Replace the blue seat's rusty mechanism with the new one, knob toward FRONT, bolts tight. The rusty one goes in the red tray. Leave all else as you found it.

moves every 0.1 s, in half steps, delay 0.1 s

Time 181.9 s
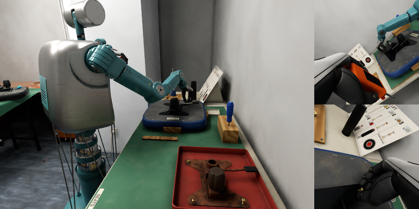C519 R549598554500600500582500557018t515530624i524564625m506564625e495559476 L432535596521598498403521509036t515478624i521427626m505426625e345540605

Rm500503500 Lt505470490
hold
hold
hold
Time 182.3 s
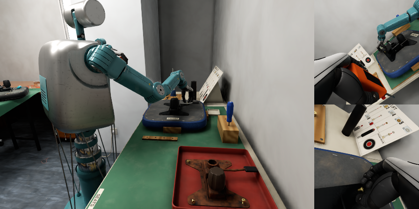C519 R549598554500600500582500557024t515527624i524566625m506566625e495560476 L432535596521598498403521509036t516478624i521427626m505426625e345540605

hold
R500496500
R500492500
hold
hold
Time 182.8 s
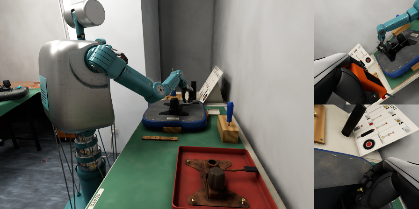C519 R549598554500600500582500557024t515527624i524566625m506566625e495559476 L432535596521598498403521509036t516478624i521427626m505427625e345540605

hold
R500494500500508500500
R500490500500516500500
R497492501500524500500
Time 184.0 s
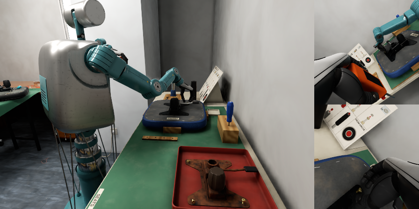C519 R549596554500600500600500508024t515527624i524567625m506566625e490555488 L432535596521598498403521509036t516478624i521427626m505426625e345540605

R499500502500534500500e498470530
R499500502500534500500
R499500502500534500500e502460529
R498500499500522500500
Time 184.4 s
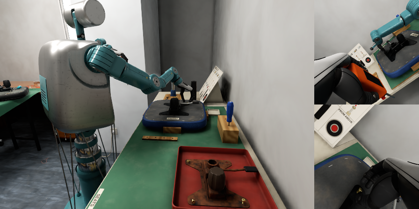C519 R548596555500600500598500483024t515527624i524567625m506566625e489548494 L432535596521598498403521509036t516478624i521427626m505426625e345540605

hold
R500500500
hold
hold
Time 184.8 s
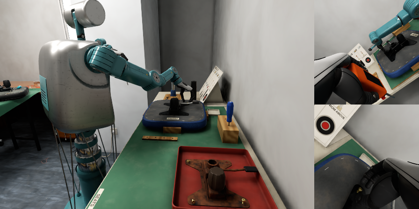C519 R548596554500600500597500476024t515527624i524567625m506566625e489547495 L432535596521598498403521509036t516478624i521427626m505426625e345540605

R500504500
R500508500
R500510500e504494502
R500510500e504492500
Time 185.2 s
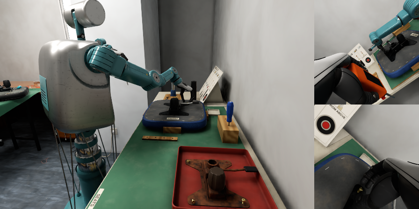C519 R548597555500600500597500476024t515527624i524567625m506566625e489547495 L432535596521598498403521509036t516478624i521427626m505426625e345540605

R500508500498500499500e504494500
Re504498500
R500504500
hold
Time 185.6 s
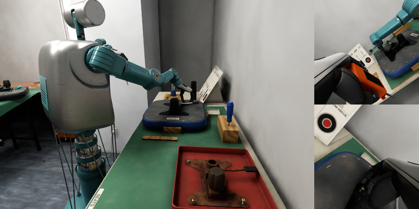C519 R548599555500600499597499476024t515527624i524567625m506566625e490546495 L432535596521598498403521509036t516478624i521427626m505426625e345540605

hold
Rt500503500i500498500m500497500
Rt500505500i500496500m500495500
Rm500495500
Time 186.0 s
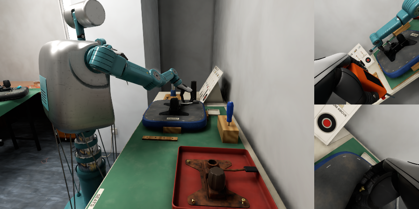C519 R548599555500600499597500476020t515529624i524565625m506564625e490546495 L432535596521598498403521509036t516478624i521427626m505426625e345540605

Rt500504500i499496500m500495500
Rt500504500i500496500m500495500
Ri500496500m500495500
Rt500504500i500496500m500495500
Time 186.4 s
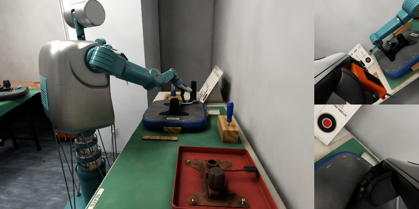C519 R548599555500600499597500476009t515534624i524559625m506557625e490546495 L432535596521598498403521509036t516478624i521427626m505426625e345540605

Rt500504500i500496500m500495500
Rt500504500i500496500m500495500
Rt500505500i500495500m500499500
Rt500501500i500498500m500499499
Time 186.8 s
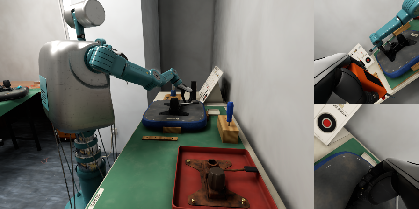C519 R548599555500600499597500476003t515536625i524556626m507554626e490546495 L432535596521598498403521509036t516478624i521427626m505426625e345540605

Rt500505498i499499499m500497498
Rt500506498i499499499m500495498
Ri499498499
Rm499497499
hold
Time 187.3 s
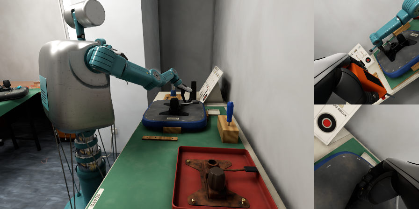C519 R548599555500600499597500477002t515537624i524556625m506553625e490546495 L432535596521598498403521509036t516478624i521427626m505426625e345540605

hold
R501500498
hold
R501502498
Re506494496
R501502498
hold
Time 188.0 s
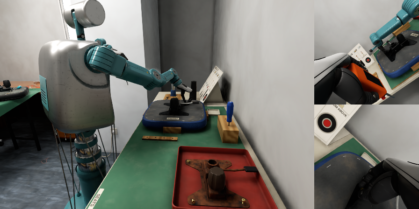C519 R548599555500600499597499477002t515537625i524556625m506552625e491545495 L432535596521598498403521509036t516478624i521427626m505426625e345540605

Ri499497499
Rt500506498
Rt500505499m500499500
Rt500502500i500499500
Rt500499500i500501500m500501500
Rt500499500i500502500m500502500
Rt500498500i500502500m500503500
Rt500497500i500503500m500503500
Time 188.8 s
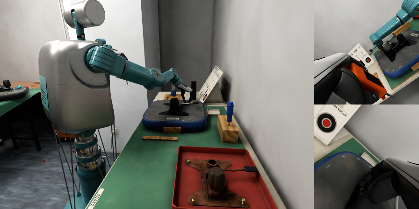C519 R548599554500600499597500476005t516536625i524558625m506554625e491545494 L432535596521598498403521509036t516478624i521427626m505426625e345540605

Rt500494500i500505500m500507500
Rt499491499i500506500m500509500
R500502500t499491499m500508500
Rt499492500
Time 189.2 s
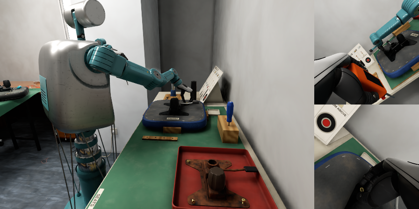C519 R549599554500600499597500476021t515528624i524564625m506563625e491545494 L432535596521598498403521509036t516478624i521427626m505426625e345540605

Rt500494500
R499496502m501501500
R500494500t500500501
R500494500t500503500i500499499m500499499
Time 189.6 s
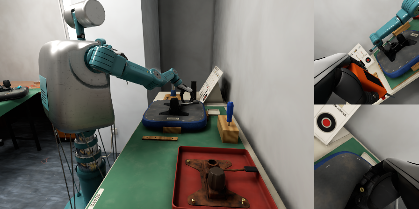C519 R548598555500600499597500477025t515524624i524564625m507565625e491545494 L432535596521598498403521509036t516478624i521427626m505426625e345540605

Rt501507499i500497499m500497499
Rt500504500i500501500m500500501
Rt500502500i499500500m500500501
R500496500t500499501i500502501m500502501
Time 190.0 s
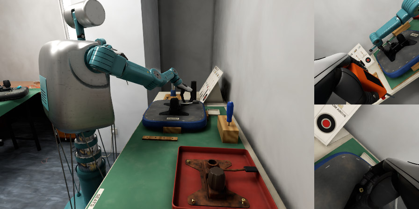C519 R548598554500600499597500476019t515529624i524564625m507564625e491545494 L432535596521598498403521509036t516478624i521427626m505426625e345540605

R500484500t500500501m500501500
R500470500
R501456498
R501444492501498498500 Lt501470490i500523494
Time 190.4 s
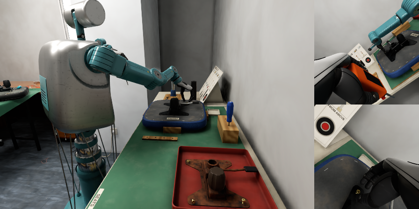C519 R548592554500600500597500477021t515529625i524565626m507565625e493545493 L432535596521598498403521509036t516478624i521427626m505426625e345540605

R499430478499496493500
R497424462498496486500
R497424442495496481500
R494432423494496480500
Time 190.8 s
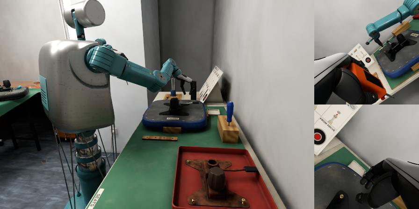C519 R549577547510600499597490479020t515529625i524565626m507565625e498548484 L432535596521598498403521509036t513478624i522428626m505426625e345540605

R490454408494500484500 Lt505470490
R489476401496504489500e524524415
R488490407497506492500e499542434
R488496418498508495500e451576472
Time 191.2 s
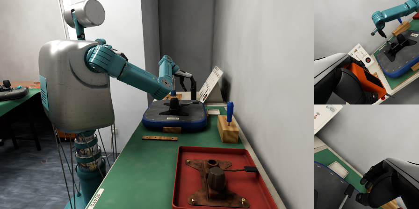C519 R547570528520598497596480479020t515529625i524565626m507565625e502555467 L432535596521598498403521509036t514478624i522428626m505426625e345539605

R489502416497510497500e425590491
R486506402495512498500e427578483
R487504391495512496500e438562466
R485502391496512494500e449550456
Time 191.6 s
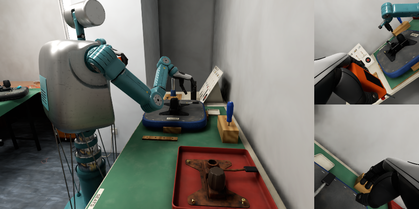C519 R544570508522597494593478472020t515529625i524565626m507565625e488572463 L432535596521598498403521509036t514478624i522428626m505426625e345540605

R486502393496512494500e456542450 Lt505470490
R486504393495512496500e452538455
R486502393495510496500e449534458
R484502392496510494500e449530458
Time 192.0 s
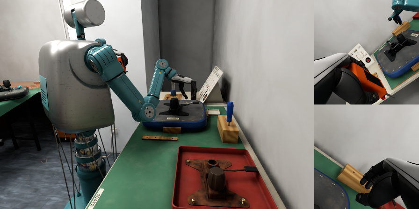C519 R541570486525596491590474466020t515529625i524565626m507565625e478580453 L432535596521598498403521509036t515478624i522428626m505426625e345539605

R484502392498512495500e449526456
R484508392499512497500e448522460
R485512395499512502500e452518455
R484522397502512505500e459512449 Lt505470490i498523493
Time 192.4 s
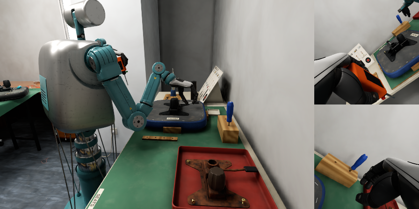C519 R538572460525596489586473458020t515529625i524565626m507565625e467585444 L432535596521598498403521509036t515478624i522428626m505426625e345540605

R484528397503514508500
R483534399506514511500
R483536401507514514500
R483538401507514514500e462498446
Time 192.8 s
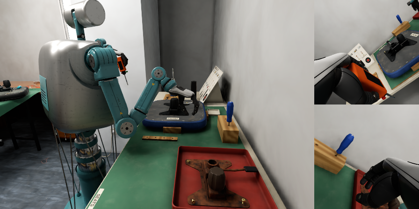C519 R534578442517598491584481450020t515529625i524565626m507565625e459586434 L432535596521598498403521509036t516478624i521427626m505426625e345540605

R483536399508514512500e464494447
R483536399508514512500e466494459
R483538401507514514500
R484540403507512514500
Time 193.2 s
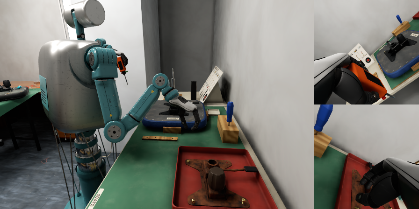C519 R531586421507600496580492441020t515529625i524565626m507565625e452585424 L432535596521598498403521509036t516478624i521427626m505426625e345540605

R484544412508512512500
R488550433506510507500e468492473
R494554460503506503500e464490467
R497550481499502502500e469492476
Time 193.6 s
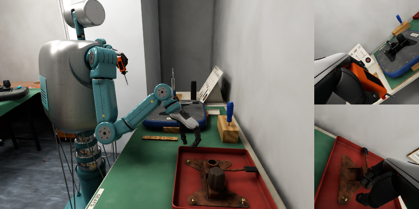C519 R528597406500600500576500435020t515529625i524565626m507565625e445584419 L432535596521598498403521509036t516478624i521427626m505426625e345540605

R500538496e478494486
R500520500e488496493
R500506500
hold
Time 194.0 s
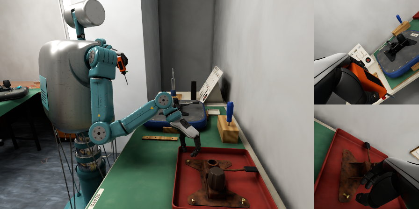C519 R528602406500600500576500435020t515529625i524565626m507565625e442583417 L432535596521598498403521509036t516478624i521427626m505426625e345540605

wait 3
Rt500497500i500504501m500498499
Rt499486502i498514502m499487489
Rt500476501i496527501m499479471
Rt500467499i495531499m499484462
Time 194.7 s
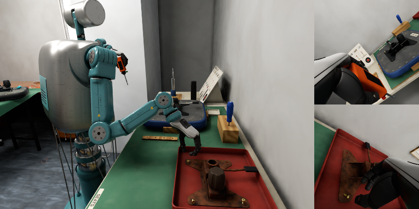C519 R528602406500600500576500435034t515516626i522580628m505550612e442583417 L432535596521598498403521509036t516478624i521427626m505426625e345540605

Rt501474497i494522497m501494464
Ri495511497m501499479
Rt500492498i497507498
Rm500500497
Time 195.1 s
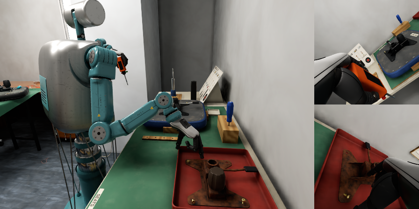C519 R528602406500600500576500435068t516491624i516603625m506544576e442583417 L432535596521598498403521509036t516478624i521427626m505426625e345540605

hold
Rm500500499
Rt500501501i500493502
Rt500507501i500487502
Rt500511501i500484498
Rt500513501i500488495
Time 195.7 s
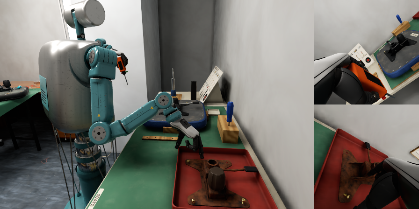C519 R528602406500600500576500435063t515491624i516595626m506544574e442583417 L432535596521598498403521509036t516478624i521427626m505426625e345540605

Ri500490487
Rt500505499i500489485
Rt500501497i501490488
Rt500505493i501490495
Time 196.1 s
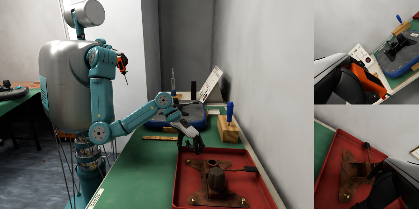C519 R528602406500600500576500435042t515504625i516578610m506544574e442583417 L432535596521598498403521509036t516478624i521427626m505426625e345540605

Rt500510485i501491499
Rt500511484i501489500
Rt501510488i501495500
Rt501510495i501495500
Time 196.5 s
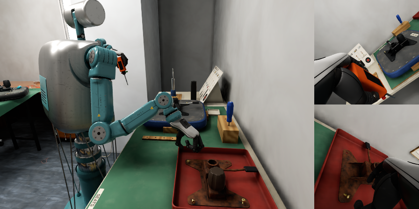C519 R528602406500600500576500435024t516515609i517566608m506544574e442583417 L432535596521598498403521509036t516478624i521427626m505426625e345540605

Rt501510499 Lt502470490
Rt501510500
Rt501509500
Rt500499499i500497499m500500499
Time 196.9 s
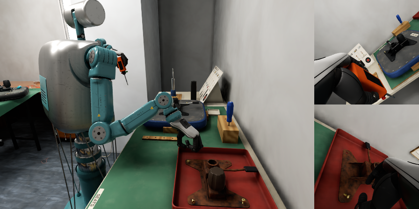C519 R528602406500600500576500435011t517527607i518563608m506544574e442583417 L432535596521598498403521509036t515478624i521427626m505426625e345540605

Rt500497500i499500500m501500500
Rt500501500m500500501
Ri500501500m500500501
Rt500502500
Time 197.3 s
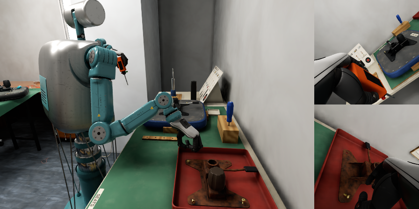C519 R528602406500600500576500435009t517528607i518563608m507543574e442583417 L432535596521598498403521509036t515478624i521428626m505426625e345540605

Rt500501499i500497499m500500498
Rt500502499i500499500m500500499
Ri500501500
Ri500501500m500500501
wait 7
R499506502502504501500e499498497
R500512504502508501500e500498496
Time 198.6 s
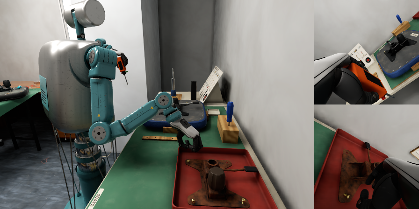C519 R528602406500600500576500435006t517532606i518562608m506543574e442583416 L432535596521598498403521509036t515478624i521428626m505426625e345539605

R500518504502512501500e502498496
R500522504501514503500e503500499
R499524506503516503500e506504507
R499524506504516502500
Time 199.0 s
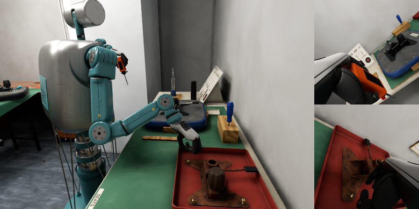C519 R528606407498600501570502429006t517532606i518562608m506543574e443583416 L432535596521598498403521509036t515478624i521428626m505426625e345540605

R501526507504516502500e505506513
R501524507501514503500e507502505
R500520504501514503500e505500498 Lt504470490
R498516504502512501500e504498495
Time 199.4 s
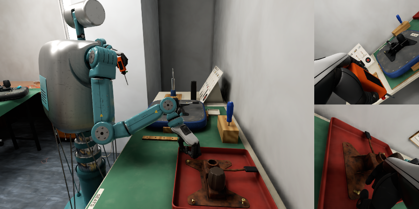C519 R528611408497600503562505421006t517532606i518562608m506543574e444583418 L432535596521598498403521509036t515478624i521428626m505426625e345540605

R499510502
hold
hold
R500508500
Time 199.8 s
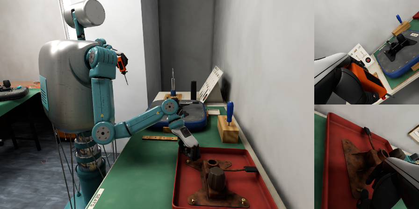C519 R528613409497600504558505419006t517532606i518562608m506543574e444583418 L432535596521598498403521509036t516478624i521427626m505426625e345540605

R500514500
R498518499
R498516499
R500514500
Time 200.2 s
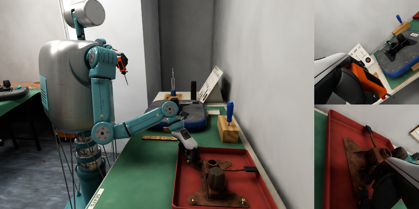C519 R528616409497600504558505419006t517532606i518562608m506543574e443584418 L432535596521598498403521509036t516478624i521427626m505426625e345540605

R501512498500502500500
hold
R500502500500500500500
hold
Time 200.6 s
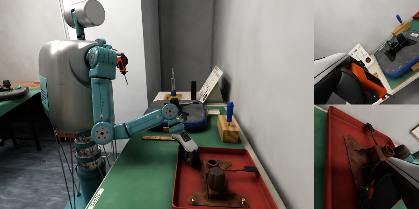C519 R528618409497600504558505419006t517532606i518562608m506543574e443584419 L432535596521598498403521509036t516478624i521427626m505426625e345540605

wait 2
R500502500
R500504500
R500504500
R500504500
R500504500
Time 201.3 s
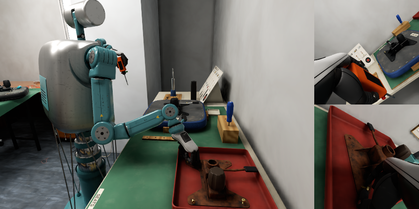C519 R528618409497600504558505419006t517532606i518562607m506543574e443584419 L432535596521598498403521509036t516478624i521427626m505426625e345540605

R498506499
R498508499
Ri499501501
Ri499501502
hold
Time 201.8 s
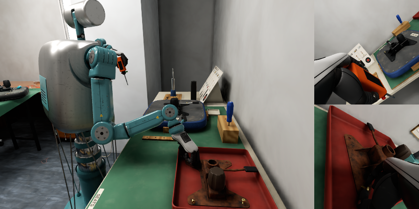C519 R528618409498600504558505419005t517532606i518561607m507543574e443584419 L432535596521598498403521509036t516478624i521427626m505426625e345540605

Ri499502502
Ri499502502
Ri499502503
R497504501496500498500
R497504501493500497500i499503503
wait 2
